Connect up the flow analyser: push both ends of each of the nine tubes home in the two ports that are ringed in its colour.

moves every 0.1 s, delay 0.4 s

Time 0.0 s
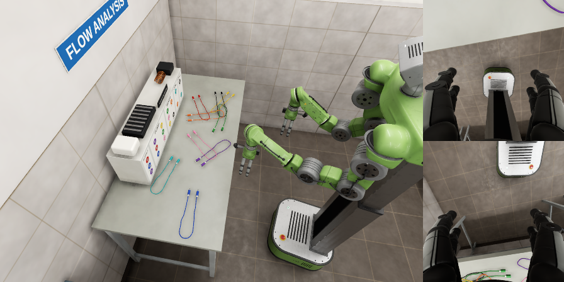C551 R620782512500600500465500406126t518426647i518574647m482574647r482426647e680744470 L552782441500600500535500594126t518574647i518426647m482426647r482574647e615735398

R501499499 L501499499
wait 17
R500500500 L501500499500499500500t500499500i500501500m500501500r500499500
R495499504500501500500t500506500i500494500m500494500r500506500 L501500498500494500500t500494500i500506500m500506500r500494500
R488498510500502500500t500512500i500489500m500489500r500511500e487495510 L501501497500488500500t500488500i500512500m500512500r500488500
R475496520500503500500t500511500i500489500m500489500r500511500 L501502494500476500500t500489500i500512500m500512500r500488500
R466493529500505500500t500509499i500490499m500490499r500510499 L501503492500465500500t500491500i500511500m500511500r500489500
R468487537501506501500t500506500i500489500m500489500r500511500 L502505491500458500500t500494500i500511500m500511500r500489500
R479483540501506501500t500505500i500489500m500489500r500511500 L504505490500455500500t500495500i500511500m500511500r500489500
R499496536501506501500t500505500i500488500m500488500r500512500 L506504489500453500500t500495500i500511500m500511500r500489500
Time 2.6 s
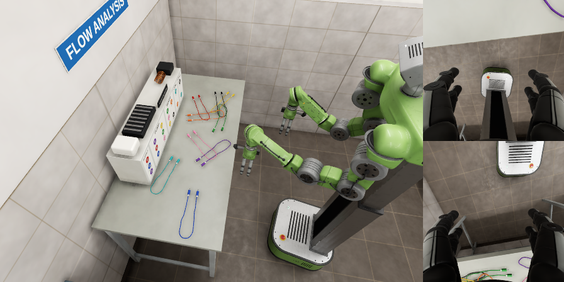C551 R617782515500600500463500407114t518435647i518565647m482565647r482435647e674743474 L553783441500600500523500597114t518565647i518435647m482435647r482565647e615735398

R516512530501506501500t500507500i500489498m500489498r500511498 L508503490500452500500t500493499i500511497m500511497r500489497
R516520521t500508499i500489493m500489493r500511493 L509503491500452500500t500492500i500511493m500511493r500489493
R506515513501502500500t500508500i500488488m500488488r500512488 L509504491500453500500t500491500i500512487m500512487r500488487
R499508506t500509498i500488486m500488486r500512486 L508505492500453500500t500491498i500512487m500512487r500488487
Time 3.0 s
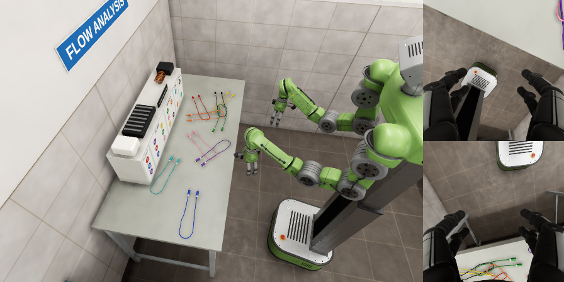C551 R605777531500600500456500410093t518443647i518552647m482552647r482448647e662739485 L553785437500600500463500593092t518556647i518448647m482448647r482552647e617740395

R499503502500501500500t500509494i500489490m500489490r500511490 L508505494500452500500t500491494i500511491m500511491r500489491
Rt500509491i500489495m500489495r500511495 L509505495500453499500t500492491i500511496m500511496r500489496
Rt500510488i500490499m500490499r500510499 L510504496500453499500t500490487i500510498m500510498r500490498
Rt500511490i500495500m500495500r500505500 L511504497500453500500t500489489i500506499m500506499r500494499
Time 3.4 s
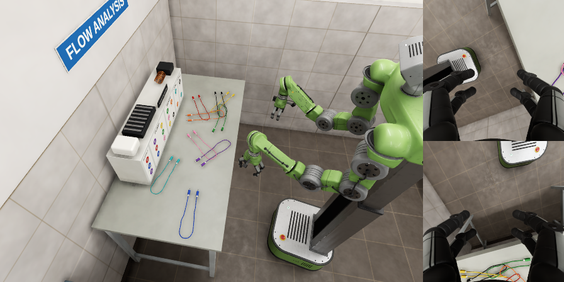C551 R610784539500600500452500413068t518453646i518536638m482536638r482464638e662743487 L557786434500600500413499549066t518547647i518464637m482464637r482536637e620745393

Rt500509494i500496500m500496500r500504500 L511504499500452500500t500491493i500504499m500504499r500496499
Rt500507497 L510504500500453500500t500493498
Rt500507499 L508504501500453500500t500495500i500501500m500501500r500499500
Rt500505498i500497498m500497498r500503498 L507505502500453499500t500495500
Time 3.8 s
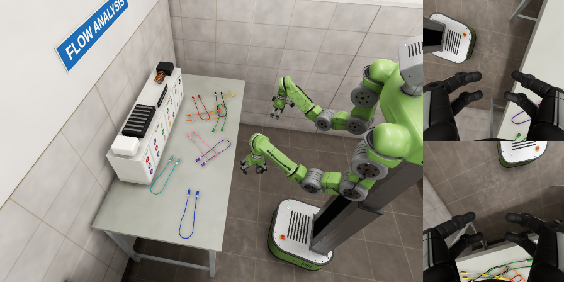C551 R609785539500600500451500413042t518466635i518524631m482524631r482476631e662743487 L560788432500600500402500483041t518534635i518477631m482477631r482523631e623749392

Rt500510496i500487494m500487494r500513494 L506505502500452499500t500495499i500502499m500502499r500498499
Rt500501500i500499500m500499500r500501500 L506504503500453500500t500493498i500508497m500508497r500492497
Rt500505498i500492497m500492497r500508497 L505504503500453500500t500499499i500502499m500502499r500498499
Rt500497502i500507503m500507503r500493503e499501500 L504504504500453500500t500501501i500498501m500498501r500502501e500502501
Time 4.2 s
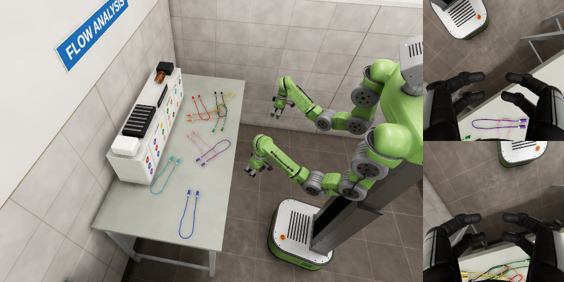C551 R609785539500600500451500413029t518476631i518521631m482521631r482479631e662743487 L564790432499600500434500424029t518525631i518479630m482479630r482521630e624753391

L502504504500453500500
Rt500497502 L501505503500455500500
L500504502501459500500
L500502501501469500500
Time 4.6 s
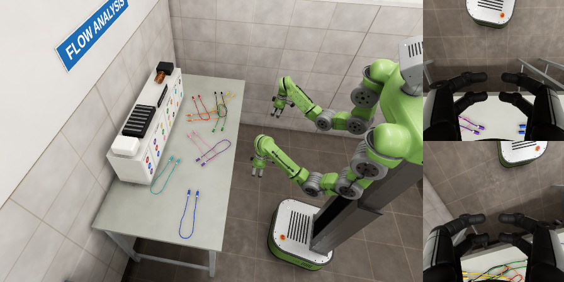C551 R609785539500600500451500413017t518482628i518514628m482514628r482486628e662743487 L566792434500600500497500400020t518520629i518483629m482483629r482517629e625755392

L500501500500481500500
L501500500500491500500
hold
hold
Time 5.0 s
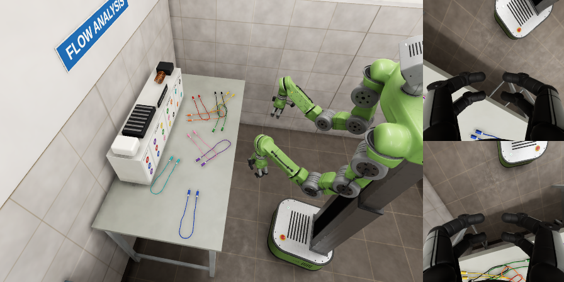C551 R609785539500600500451500413026t518479630i518521630m482521630r482479630e662744487 L566794436500600500555500416025t518521631i518479630m482479630r482521630e625756392

hold
hold
hold
R501499498 L501499498
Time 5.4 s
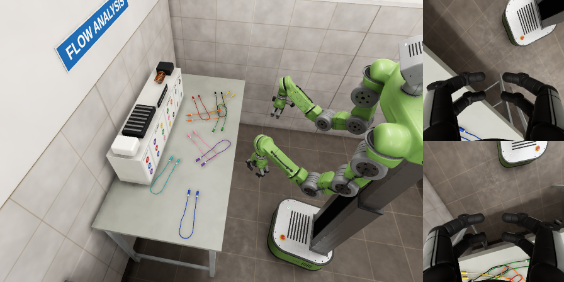C551 R609785539500600500451500413026t518479630i518521630m482521630r482479630e662744487 L566795436500600500564500424025t518521631i518479630m482479630r482521630e624756392

R501498498
hold
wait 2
B501500500
B506499501
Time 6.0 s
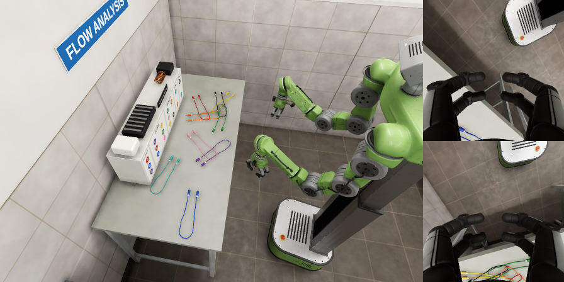C551 R609784539500600500451500413026t518479630i518521630m482521630r482479630e662743487 L566794436500600500564500423025t518521631i518479630m482479630r482521630e625757392

B513497503
B520495505
B526494507
B532493508
R499501500 B538491510
